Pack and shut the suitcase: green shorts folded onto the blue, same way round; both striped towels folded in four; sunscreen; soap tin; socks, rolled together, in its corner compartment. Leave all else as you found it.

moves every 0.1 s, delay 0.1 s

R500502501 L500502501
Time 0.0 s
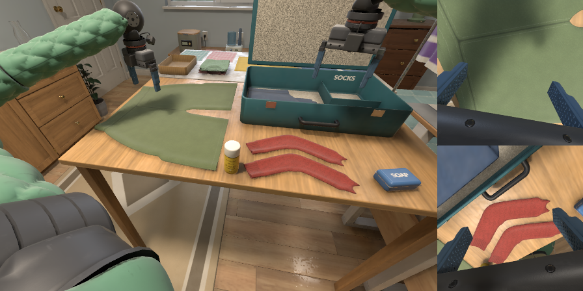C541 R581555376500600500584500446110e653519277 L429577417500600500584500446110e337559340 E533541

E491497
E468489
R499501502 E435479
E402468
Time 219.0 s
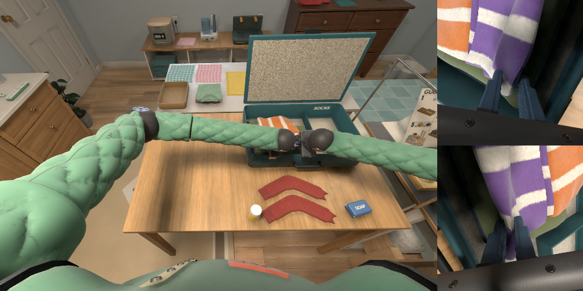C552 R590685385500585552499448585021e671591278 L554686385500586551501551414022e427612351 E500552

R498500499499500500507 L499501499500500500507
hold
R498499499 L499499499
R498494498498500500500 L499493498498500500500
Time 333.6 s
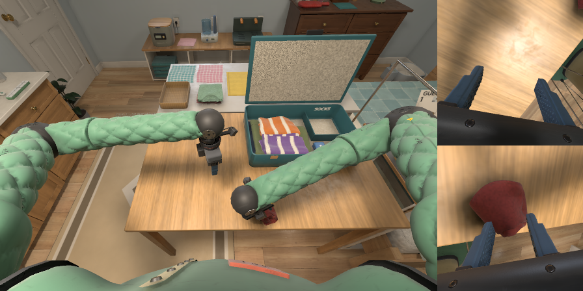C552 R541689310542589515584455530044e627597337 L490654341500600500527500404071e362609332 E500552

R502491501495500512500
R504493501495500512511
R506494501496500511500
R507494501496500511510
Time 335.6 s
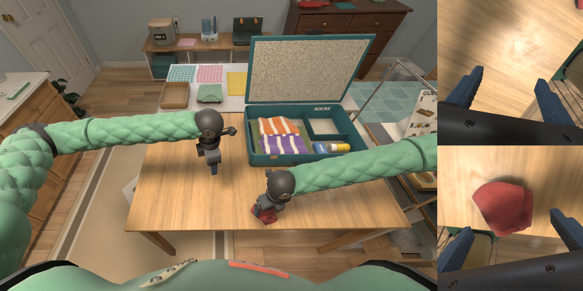C552 R545691312501600500593499537104e656585314 L489654341500600500527500404071e361609331 E500552

R499519501500499500500
R499519502
R498517501
R499517501
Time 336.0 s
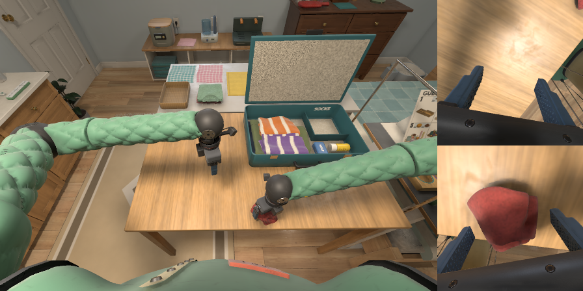C552 R545698312500600500592500539104e655589315 L489654341500600500527500404071e361609332 E500552

R499515501
R499513501
R499508501
R499503501
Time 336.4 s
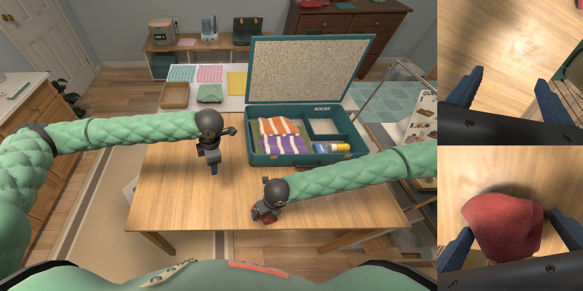C552 R545705312500600500592500538104e653593315 L489654341500600500527500404071e361609332 E500552

hold
hold
R499501501499500500497
R499501501499500500496e507494495
hold
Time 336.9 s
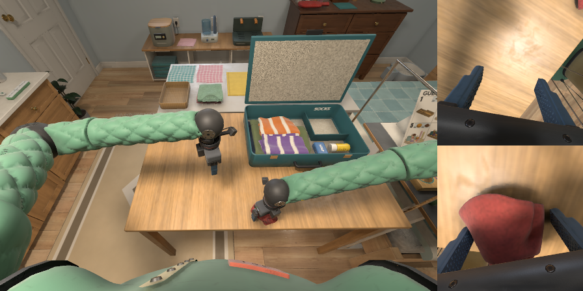C552 R545705312500600500592500539104e653593315 L489654341500600500527500404071e361609332 E500552

hold
hold
R499501500500500500497
hold
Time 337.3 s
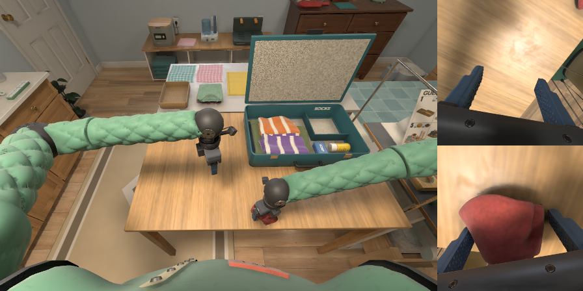C552 R545705312500600500592500538100e653592315 L489653341500600500527500404071e361609332 E500552

R499501501500500500497
hold
R499501501500500499497
hold
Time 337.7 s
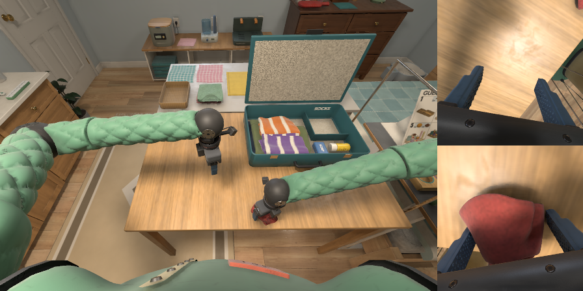C552 R545705312500600500592500538094e653592315 L489653341500600500527500404071e361609332 E500552

R499501501500500500497
hold
R499501501500500500497
hold
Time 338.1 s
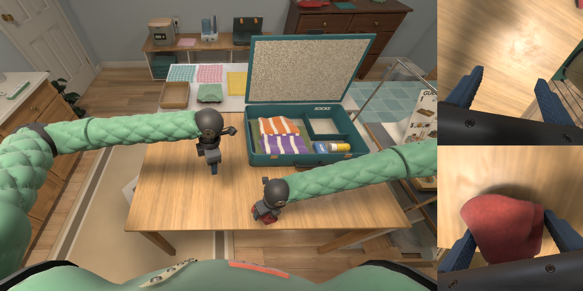C552 R545705312500600500592500538088e653592315 L489653341500600500527500404071e361609332 E500552

R499501501500500500497
hold
hold
hold
R499501500500500500497
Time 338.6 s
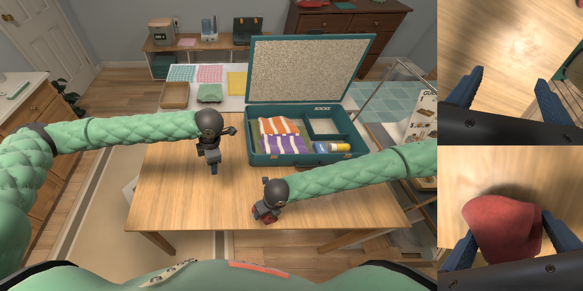C552 R545705312500600500592500538082e653592315 L489653341500600500527500404071e361609332 E500552

R499501500500500500508
R499501501500500500497
hold
hold
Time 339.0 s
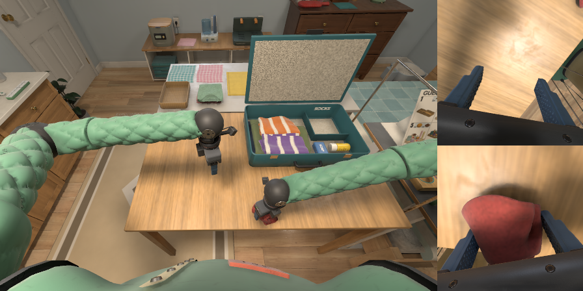C552 R545705312500600500592500538080e653592315 L489653341500600500527500404071e361609332 E500552

R499501501499500500497
hold
hold
R499501501500500499497
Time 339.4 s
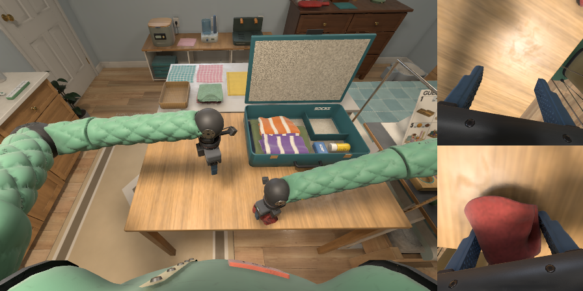C552 R545705312500600500592500538073e653592315 L489653341500600500527500404071e361609332 E500552

hold
R499501501500500500497
hold
hold
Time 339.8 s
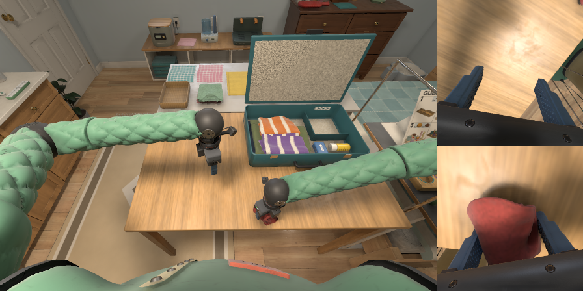C552 R545705312501600500592500538067e653592316 L489653341500600500527500404071e361609332 E500552

hold
R499502500500500500497
R499502501500500500496
R499501501
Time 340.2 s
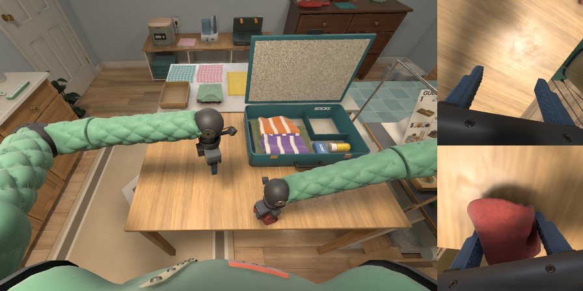C552 R545705312500600500592500538063e653592315 L489653341500600500527500404071e361609332 E500552

R499501501500500500497
hold
R499501501500500500497
hold
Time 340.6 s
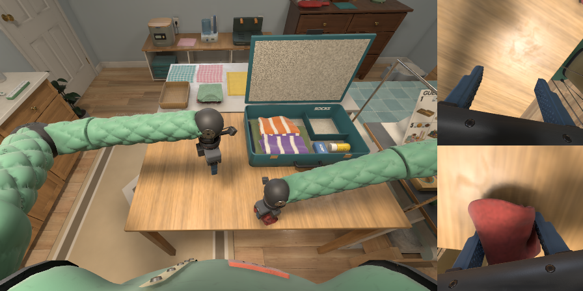C552 R545705312500600500592500538057e653592315 L489653341500600500527500404071e361609332 E500552

hold
R499501500500500500497
hold
R499501501500500500497
